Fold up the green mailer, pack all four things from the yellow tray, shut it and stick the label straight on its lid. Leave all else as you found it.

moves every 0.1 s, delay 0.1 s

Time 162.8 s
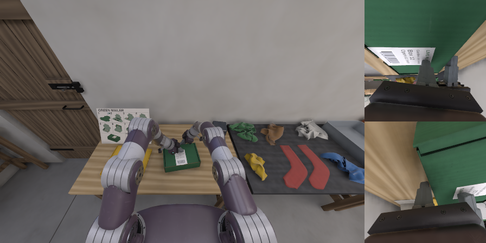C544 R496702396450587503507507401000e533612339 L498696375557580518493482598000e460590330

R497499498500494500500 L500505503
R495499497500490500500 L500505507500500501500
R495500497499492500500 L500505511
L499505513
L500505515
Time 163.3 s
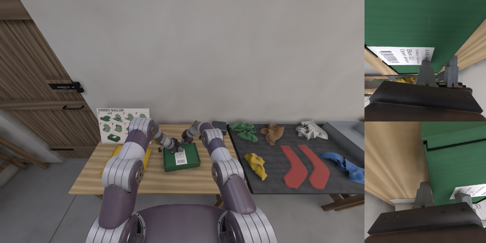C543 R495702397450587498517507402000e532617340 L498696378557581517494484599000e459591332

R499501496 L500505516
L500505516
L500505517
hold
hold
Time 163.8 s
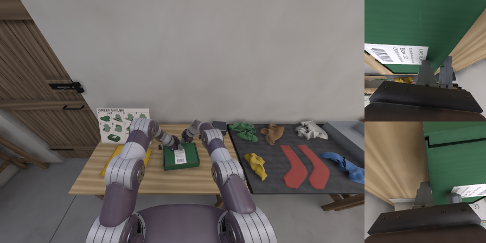C543 R495701397450587498517508402000e533616340 L498696382557581516494485599000e459593333

R499503496499500501500
hold
L500505505
hold
R499503497 L500503505
R499502500499503500500 L501498503
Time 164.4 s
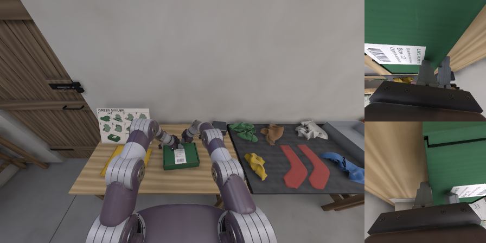C543 R495701397450587498517508402000e533616340 L498696383557581517493484599000e459593333

R500501503499505501500 L501492498
R500501504500504501500 L500489483501499500500
R500501501 L499489468501497500500
L500493461501497500500
L501496460500498500500
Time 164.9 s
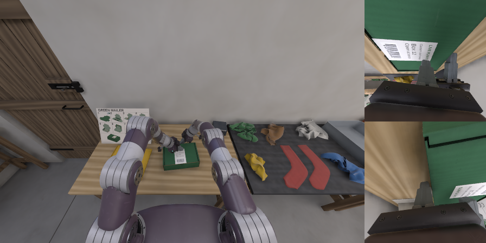C544 R495701397450586500512507401000e533615339 L498692372556581520490482598000e460584327

L502500459
L503505462
L502509475500500500500
L502511489
L501510497
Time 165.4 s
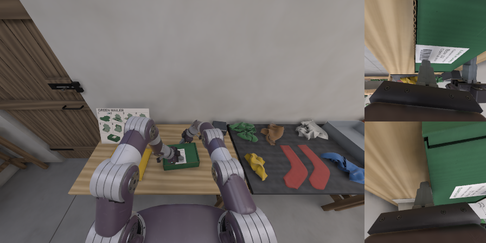C544 R495701397450586500512507401000e533615339 L498695358555581521489482598000e461583323

L500507500
L499503506
L498503513
L497503519
L497503521
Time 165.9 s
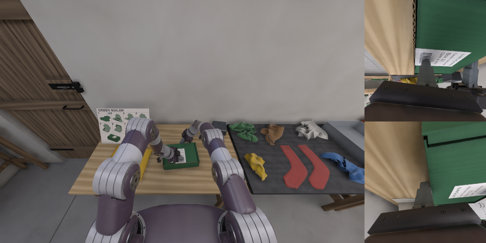C543 R495701398450586501512508401000e533616340 L498697362556580519489484598000e461585326

L498503515
L499503510
hold
hold
R501495502 L498493501501499501510
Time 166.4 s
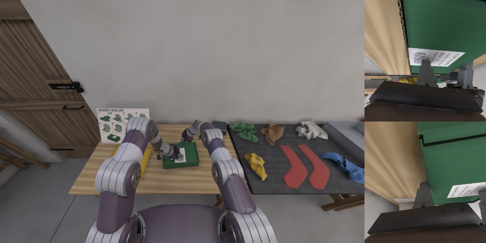C544 R495701398449586501511508401000e533616339 L497697365556580520489484598000e460586327

R504486508 L494483498501499501522
R511473513 L483475492
R519465511500500500510 L472472486501500500524
R526462506501500500500 L465472483
R530463500502500500532 L461473483500500500524
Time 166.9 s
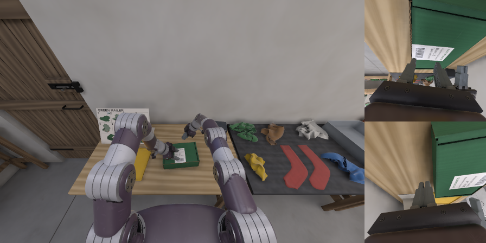C544 R503688403450586501512508401010e537611339 L487685360555581521488482598046e453574320

R534468490504500500500 L459473484
R536473479505500501529 L460473484499501500524
R538476472506500501500 L460473484
R539478469507499500530 L463475484
R539479468507499500500 L476484490
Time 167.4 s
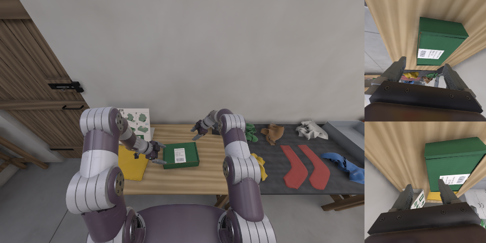C544 R522674393449585510511518402093e548584332 L466671352556580521489482598094e439562310

R536480470506500500500 L490494496
R524488481504500500500
R509496492501499500500
hold
hold
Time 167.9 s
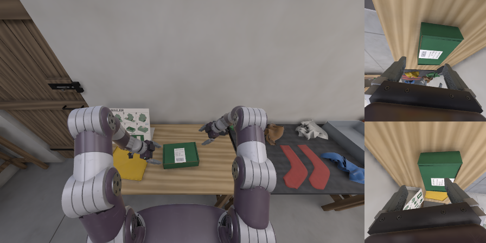C544 R532669385448584515511524404094e554575325 L464670352555581520489483598094e438561309

hold
hold
L500499498
R500499498
hold
